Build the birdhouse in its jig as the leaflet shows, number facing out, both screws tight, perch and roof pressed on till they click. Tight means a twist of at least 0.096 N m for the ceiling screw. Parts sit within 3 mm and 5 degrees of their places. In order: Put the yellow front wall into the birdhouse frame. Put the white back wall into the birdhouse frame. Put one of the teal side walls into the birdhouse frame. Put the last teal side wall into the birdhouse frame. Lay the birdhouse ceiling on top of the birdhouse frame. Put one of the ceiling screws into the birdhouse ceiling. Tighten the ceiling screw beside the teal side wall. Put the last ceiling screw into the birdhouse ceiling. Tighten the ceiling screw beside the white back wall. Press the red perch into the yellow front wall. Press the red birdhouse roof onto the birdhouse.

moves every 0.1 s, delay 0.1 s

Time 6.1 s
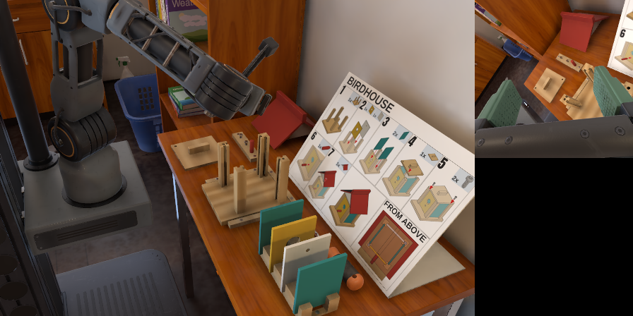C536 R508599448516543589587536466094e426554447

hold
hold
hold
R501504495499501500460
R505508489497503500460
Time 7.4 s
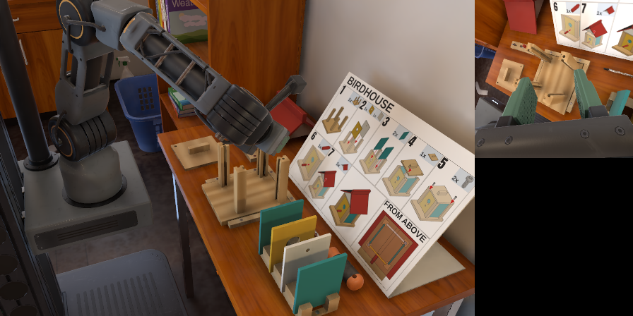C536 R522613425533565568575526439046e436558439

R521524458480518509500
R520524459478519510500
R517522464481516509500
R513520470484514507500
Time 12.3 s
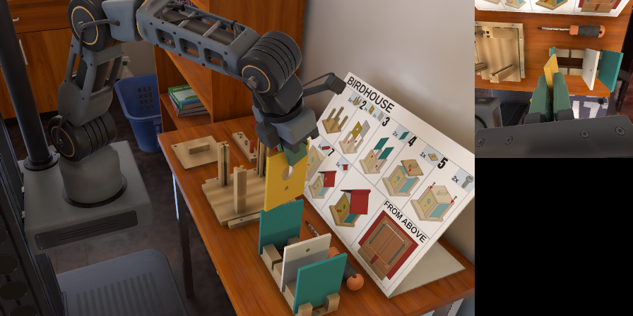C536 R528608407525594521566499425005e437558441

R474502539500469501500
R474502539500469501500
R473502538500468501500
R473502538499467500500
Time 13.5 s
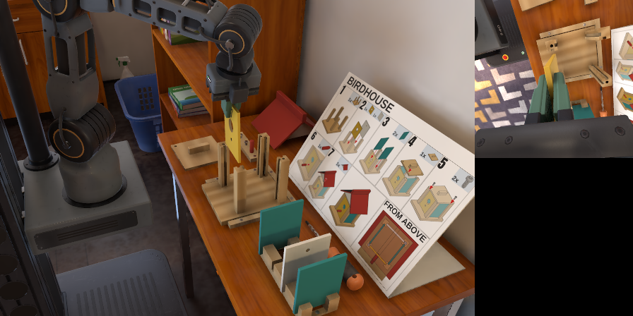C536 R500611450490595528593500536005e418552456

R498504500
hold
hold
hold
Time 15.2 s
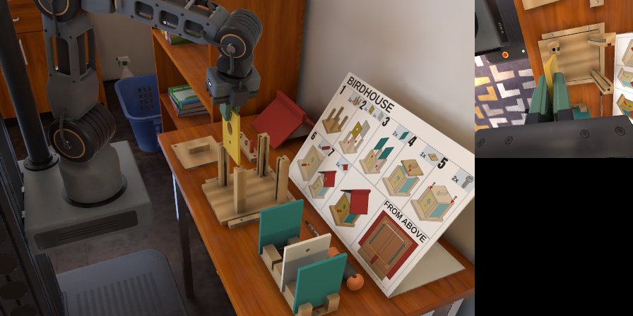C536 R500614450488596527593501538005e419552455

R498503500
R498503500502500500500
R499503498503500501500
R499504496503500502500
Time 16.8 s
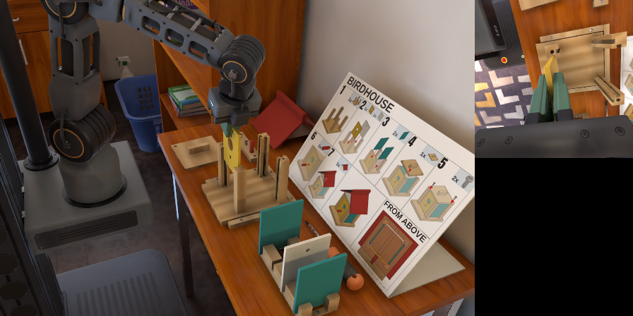C536 R500624449486594532593501538005e423553454

R498530499
R499531499
R499528499
R499523499
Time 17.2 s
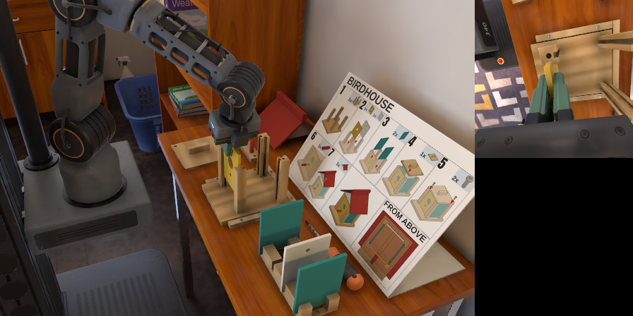C536 R500637449486594532593501538005e427554453

R498517499
R498511498
R499506498
R499503499
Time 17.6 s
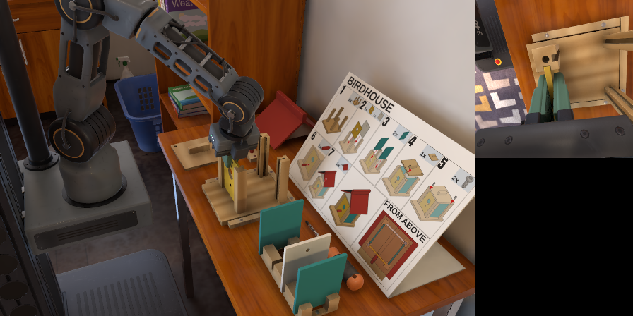C536 R500644449487594532593500538005e430554452

hold
hold
hold
R498501499500500500521
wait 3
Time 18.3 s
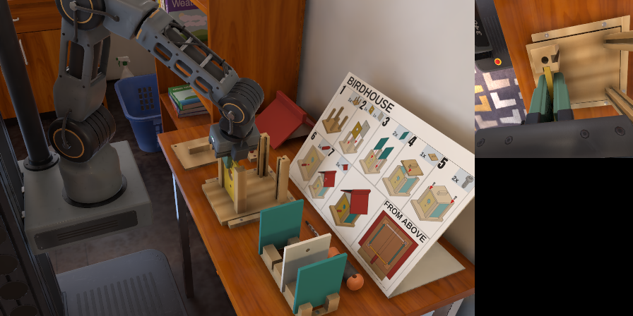C536 R500644449486594532593501538005e431555452

hold
hold
hold
R499500499
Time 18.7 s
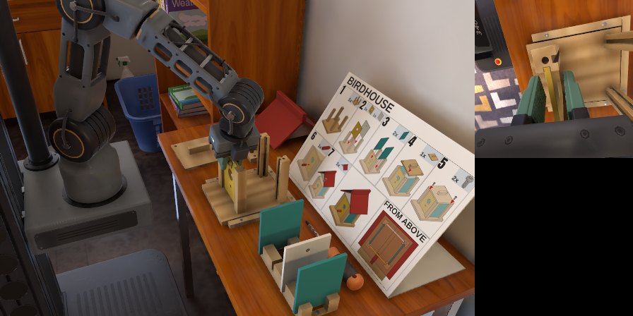C536 R500644449486594532593501538026e431555452

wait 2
R499494499500500500504
R499487498
R500479495499498499500
R503474490498494498500
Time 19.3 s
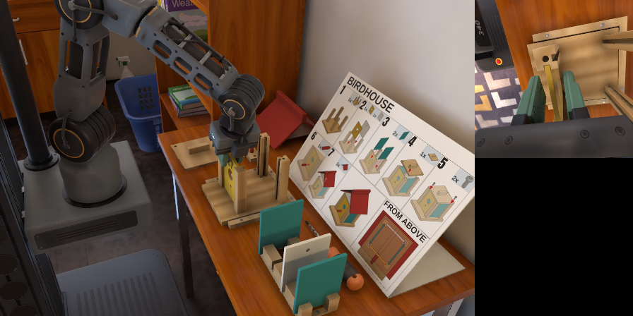C536 R500640449486594531592501538030e429554453

R507476481496488497500
R512483471493482495500
R517492462492477493500
R520498455491473492500
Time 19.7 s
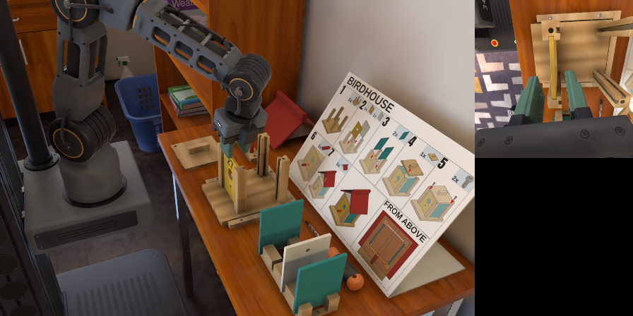C536 R504631441486596523585499553030e429554452

R523501452490471490500
R523502453491470489500
R523502453492470488500
R524502453494469487500
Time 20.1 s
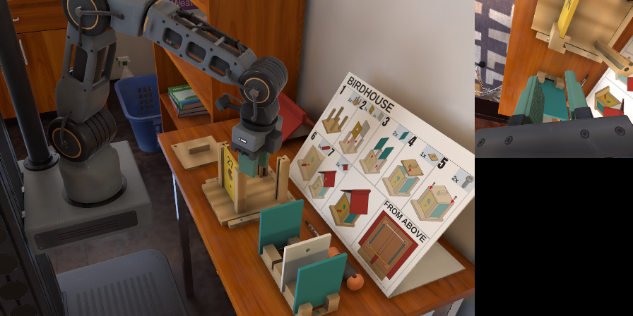C536 R514630422494600506554498584030e436557448

R524502454496470486500
R524502454497470485500
R524503455498470485500
R524503456499470485500
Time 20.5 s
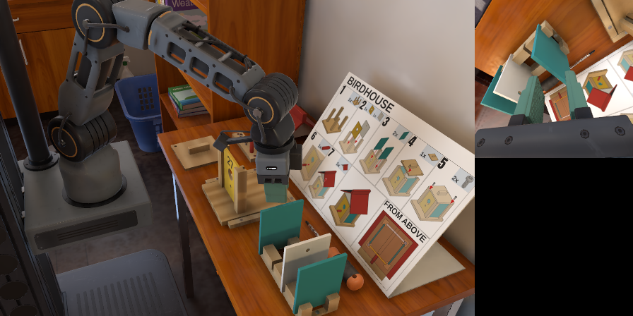C536 R527631399516599502504497600030e444562438

R521505462500474487500
R516507469500479490500
R511507479500485493500
R507507486501491495500
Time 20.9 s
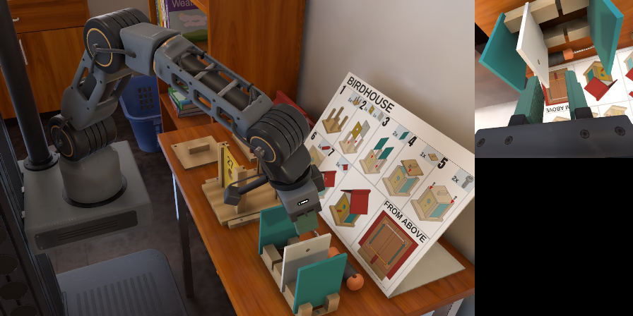C536 R535632385529595510471499596030e449568429

R502506493501496497500
R500504498
R499502500500499499500
hold
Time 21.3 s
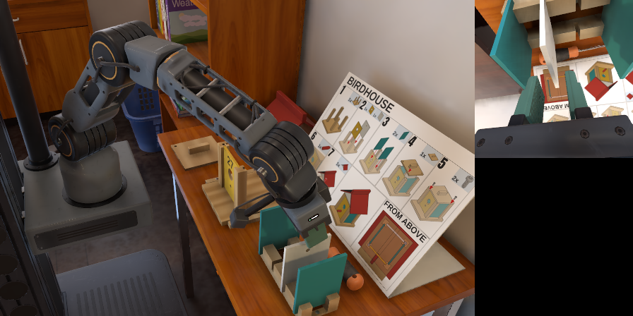C536 R537634382533594513463500593030e451571426

hold
R498501499
R498502499
R498506499
R498512500500501500500
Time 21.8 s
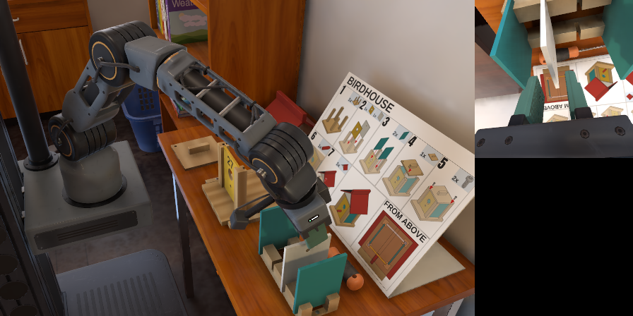C536 R537635382533593514462500593030e451571426

R498519499
R498522499501500500500
R498518499
R498513500
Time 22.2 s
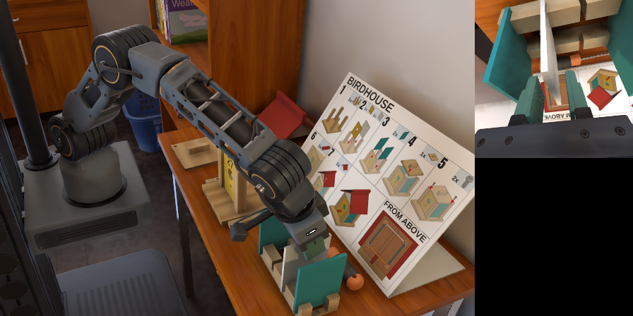C536 R537643382533593514463499593030e453572424

hold
R498502500
hold
R498501499500500500470
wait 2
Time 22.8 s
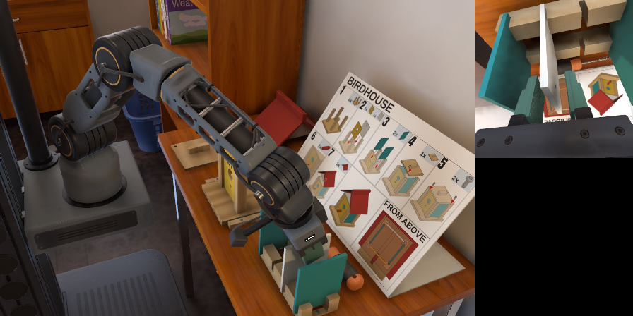C536 R537645382533593514463499593030e453573424

hold
hold
hold
hold
hold
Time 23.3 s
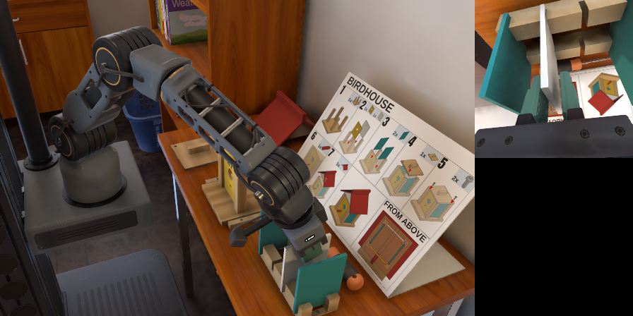C536 R537645382533593514463499593014e453573424

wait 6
R499501500
hold
hold
R498501500
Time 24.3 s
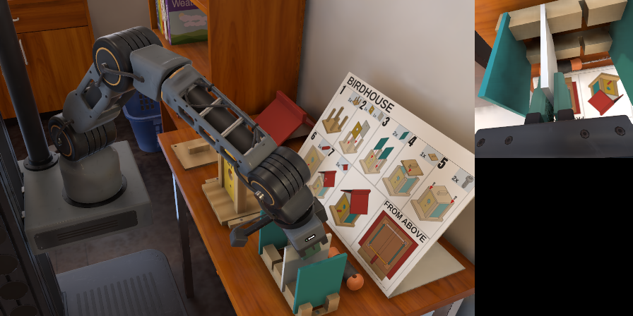C536 R537645382533593514463499593006e453573424

hold
R498500500
R498495500
R498487500
R498476500
R498467501500501500500
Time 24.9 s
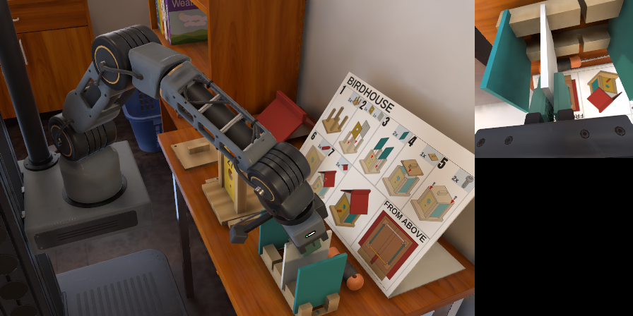C536 R537642382533593514463499593006e452572425

R497461505500503500500
R497459510500506500500
R497459516500510500500
R496463521500513500500
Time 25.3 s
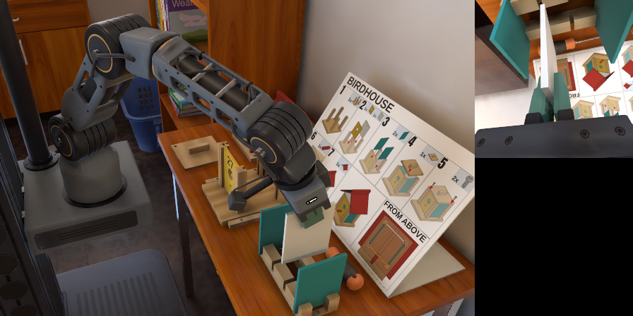C536 R537625384534593512468500595006e449568429

R495470527500518501500
R494478533501521501500
R493485537501523501500
R492491540500526501500
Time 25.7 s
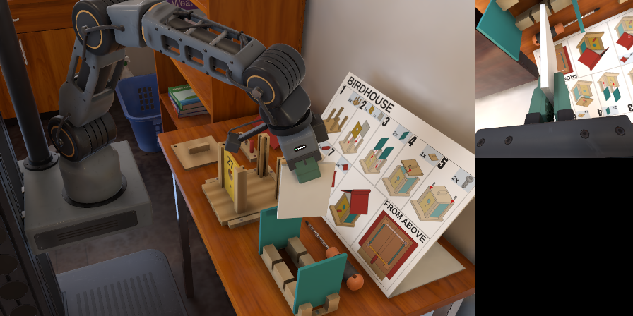C536 R535611396535594503493500600006e441560439

R492497543500528501500
R492500544501528501500
R492501545501529501500
R492502545501530501500
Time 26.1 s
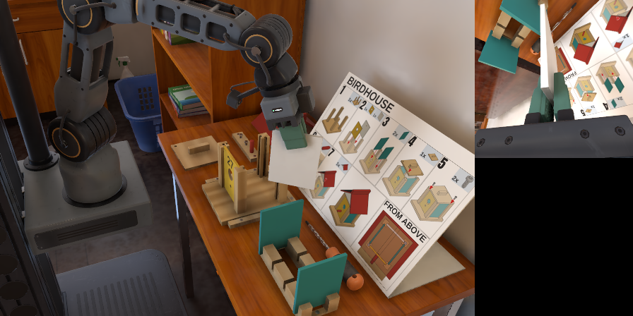C536 R532609415531594488534500594006e432555449

R491502545501529501500
R491502544502529501500
R491503543502528500500
R492504540501526500500
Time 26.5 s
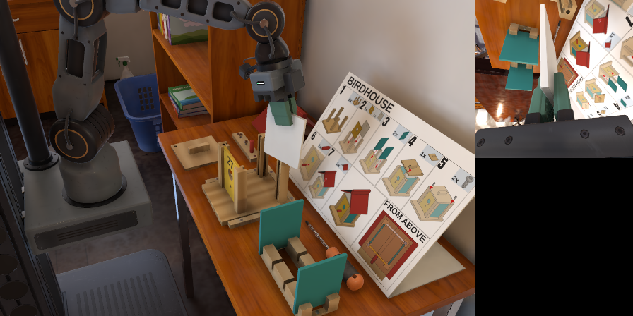C536 R529609438521595476575501566006e428554456

R493505534501522501500
R494506526501517501500
R495506517501512500500
R496505511501507500500
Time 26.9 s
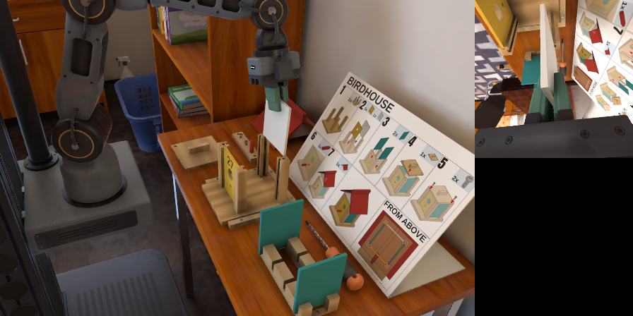C536 R527611451513595471590501543006e430554459

R498505504501503500500
R499504500501501500500
R498502499
R498501499
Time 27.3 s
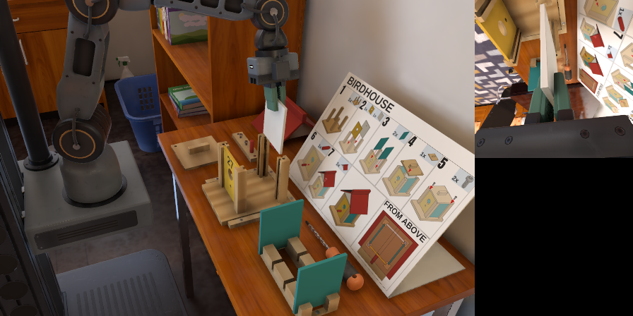C536 R526613454511595471593501537006e431554459

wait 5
R498500498
hold
hold
hold
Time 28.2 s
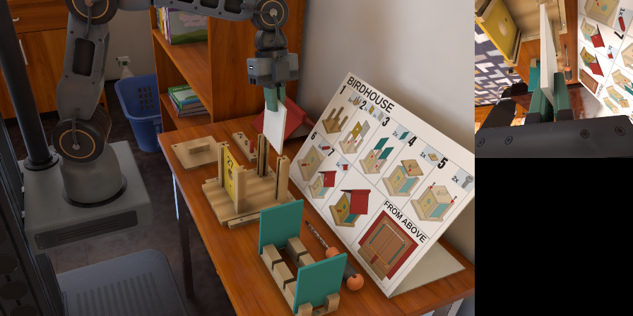C536 R526613454511595471593501537006e431554459

R499501499
R500502500499500500500
R501504500499499500500
R500505499
R499504498
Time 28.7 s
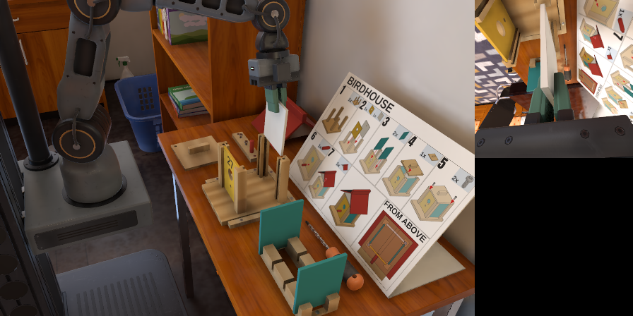C536 R527614454511595470593501537006e432555459

R499503497500500499500
R499502497499500499500
R498502499498500499500
R497504501497500499500
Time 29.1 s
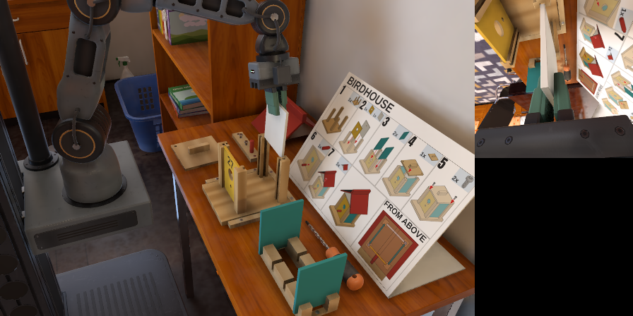C536 R527615454511595470593501537006e432555459

R497505502496500498500
R498504501
R498504501
R498504500
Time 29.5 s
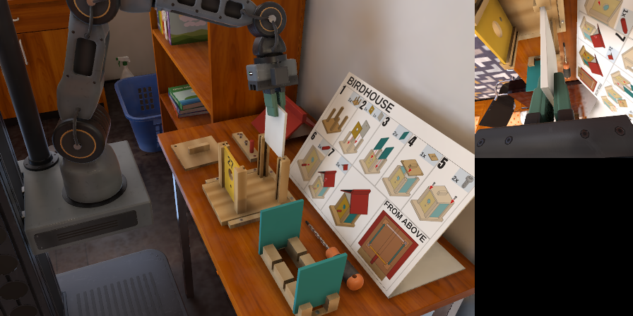C536 R526617454513593466593501537006e431554460

hold
hold
R498504499
R498509499
R498515500
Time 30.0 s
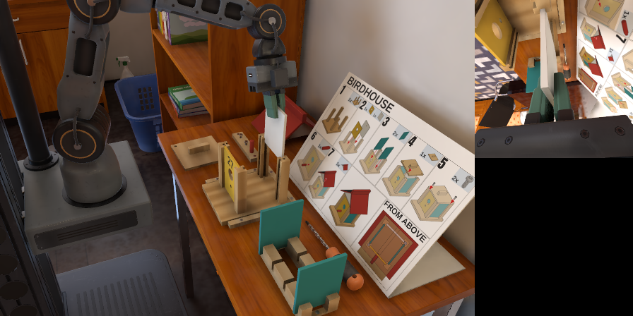C536 R526618455513593466593500537006e431555460

R499519500
R499523499
R498525499
R498529499
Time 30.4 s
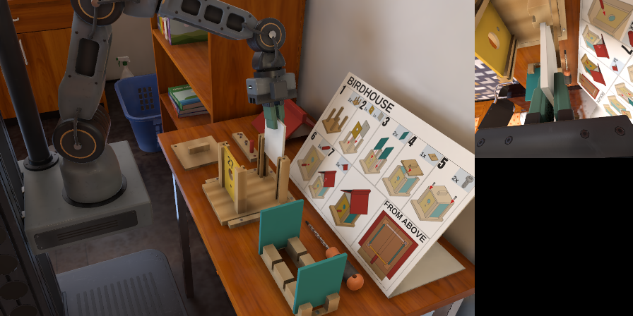C536 R526626455513593466593501537006e433555460

R498531500
R499529500
R499523499
R498517499
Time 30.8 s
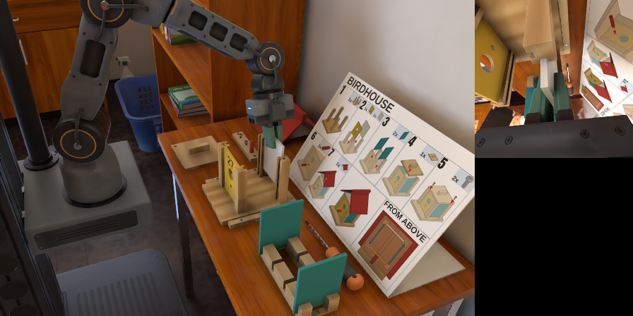C536 R526639455513593466593501537006e437556461

R498511499
R498506499
R499503499
hold
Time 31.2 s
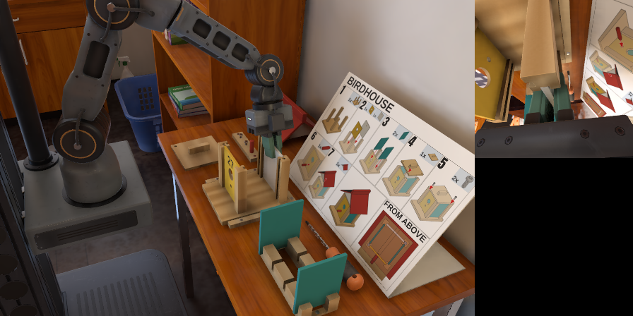C536 R526644455513593466593500538006e440557461

hold
hold
R498501499500500500521
hold
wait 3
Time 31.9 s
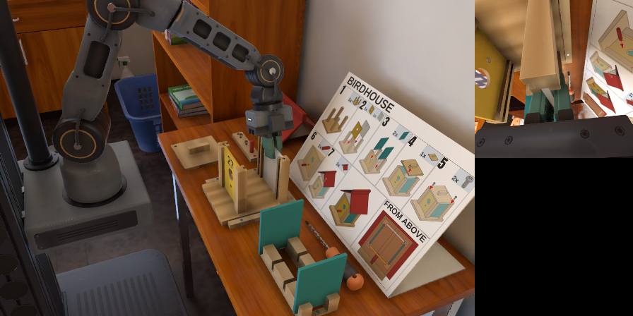C536 R526644455513593466593501537011e440557461

hold
hold
hold
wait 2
R499493499500500500503
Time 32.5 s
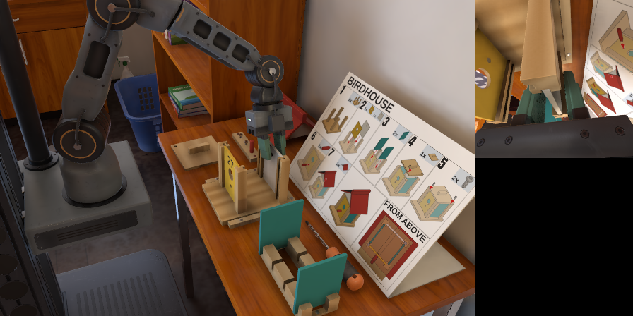C536 R526645455513593466593501537027e440557461

R499486499500501500500
R498479496501503500500
R499475492503506500500
R499476485506513500500
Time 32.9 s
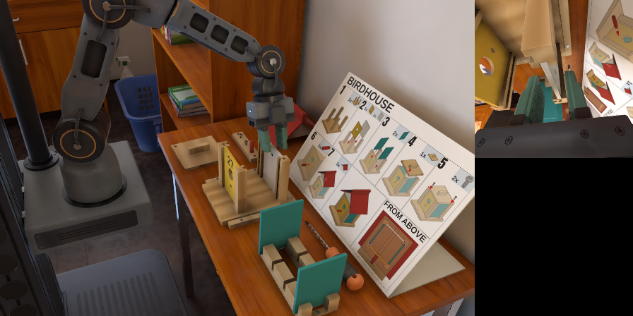C536 R526636453511594467594500533030e437556460

R498482477510521501500
R499491470513527501500
R500497465515531499500
R500500463515534498500
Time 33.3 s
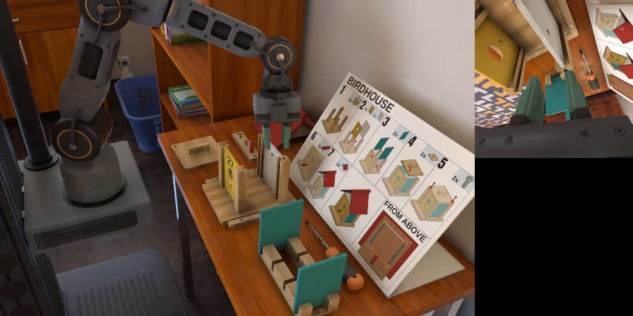C536 R527631443502598480600498501030e438557457

R500501462516535497500
R501502462515535494500
R502502461514535492500
R503502460513535490500
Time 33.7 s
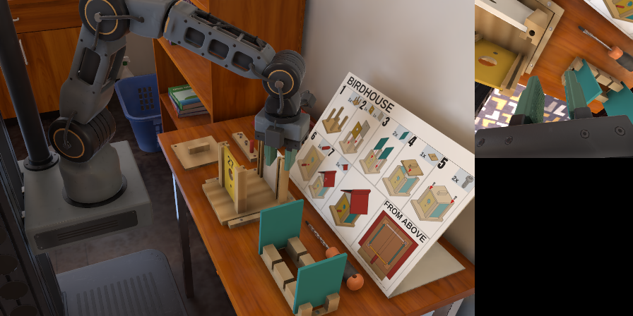C536 R528631427504600503586498449030e442559449

R504503460512535489500
R503504466510530490500
R502506472507524491500
R501507480504517493500
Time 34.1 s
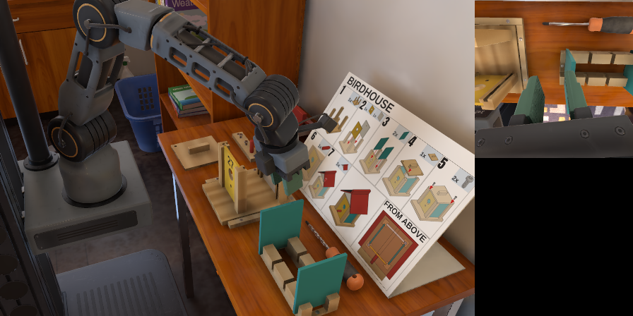C536 R530632411523596513551500414030e442560442

R500506486503511495500
R499505493502506498500
R499504497
hold
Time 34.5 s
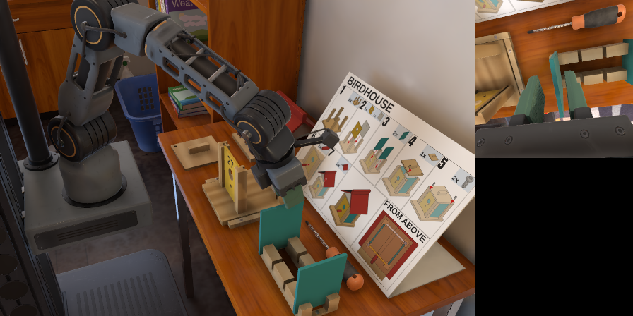C536 R531634406531594513537501407030e441560440

hold
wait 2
R498506499
R498512499
R499519499499500500500
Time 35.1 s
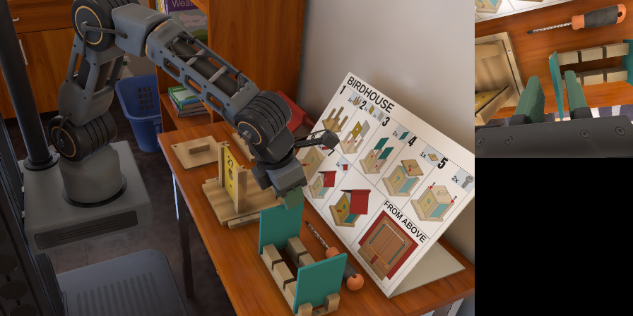C536 R531635406530594513537501407030e442560439

R499522499
R498518499
R498511499500499499500
R498506500
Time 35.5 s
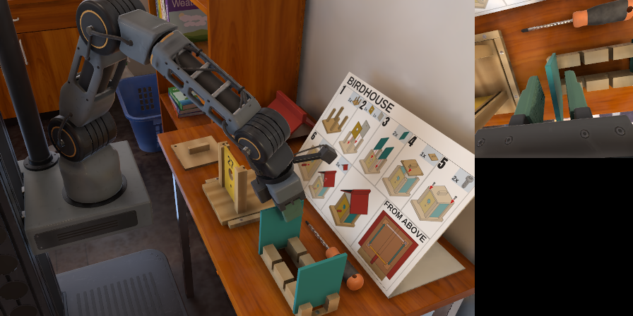C536 R531643406530595512537500407030e444562438

hold
hold
R498500499500500500471
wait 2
R499501499
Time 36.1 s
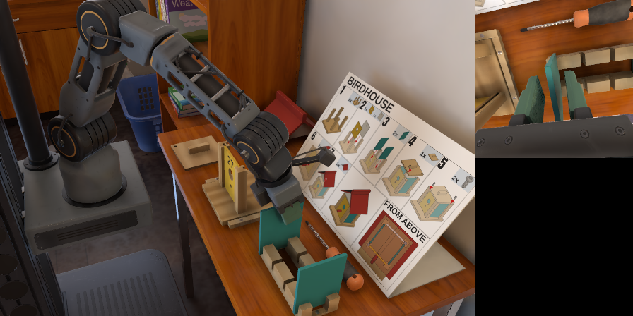C536 R530644406531594512538500408029e444562438

hold
hold
hold
hold
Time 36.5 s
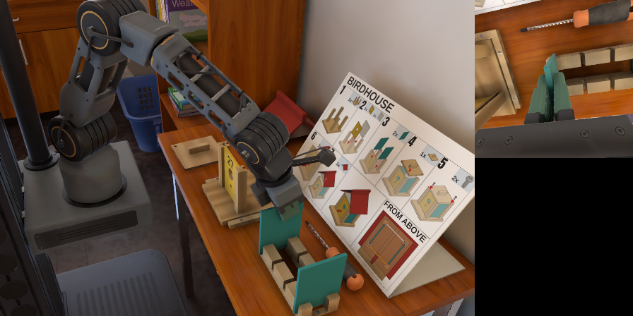C536 R531644406531594512538500408005e444562438

hold
hold
R498495499
R498487499
R498476500
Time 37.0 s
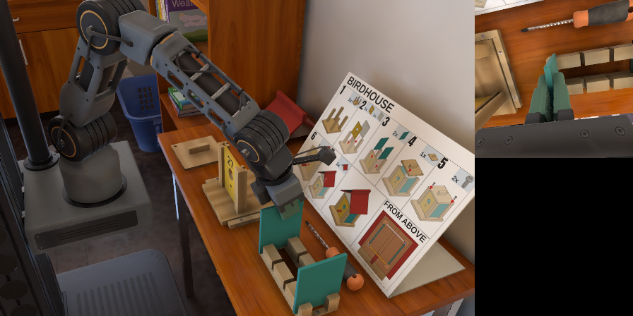C536 R531643406531594512538500408005e444562438

R498468501
R497462506
R496461511500500501500
R495462517
